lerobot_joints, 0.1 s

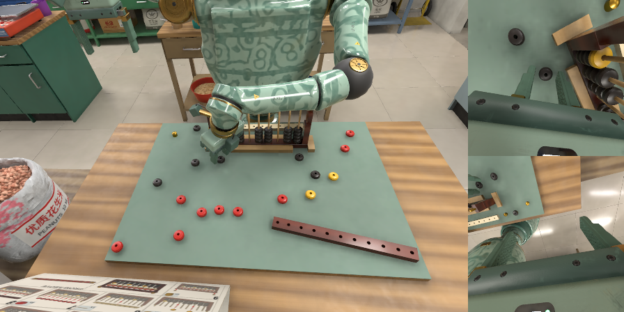R joints 23 133 0 125 164 -97 55, 302 -366 316, 0 0 -100, 0 -100 0, 110. L joints 79 -1 -85 79 114 -98 -22, 410 -112 42, -17 -21 -96, -76 64 0, 36. Torso joints 338. Base. Camera 902 6 563, -68 -11 -73, -8 99 -8
{"right_j1.pos": 22.7, "right_j2.pos": 132.8, "right_j3.pos": -0.1, "right_j4.pos": 125.5, "right_j5.pos": 163.9, "right_j6.pos": -97.1, "right_j7.pos": 54.9, "right_grip.pos": 100, "left_j1.pos": 79.1, "left_j2.pos": -0.9, "left_j3.pos": -85.0, "left_j4.pos": 78.7, "left_j5.pos": 113.5, "left_j6.pos": -98.2, "left_j7.pos": -22.3, "left_grip.pos": 33, "t1.pos": 337.9, "forward.pos": 0.0, "left.pos": 0.0, "turn_left.pos": 0.0}

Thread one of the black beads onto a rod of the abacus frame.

{"right_j1.pos": 22.7, "right_j2.pos": 132.8, "right_j3.pos": -0.1, "right_j4.pos": 125.5, "right_j5.pos": 163.9, "right_j6.pos": -97.1, "right_j7.pos": 54.9, "right_grip.pos": 100, "left_j1.pos": 77.9, "left_j2.pos": -1.1, "left_j3.pos": -85.3, "left_j4.pos": 77.9, "left_j5.pos": 112.2, "left_j6.pos": -97.4, "left_j7.pos": -23.2, "left_grip.pos": 33, "t1.pos": 338.0, "forward.pos": 0.1, "left.pos": -0.1, "turn_left.pos": 0.0}
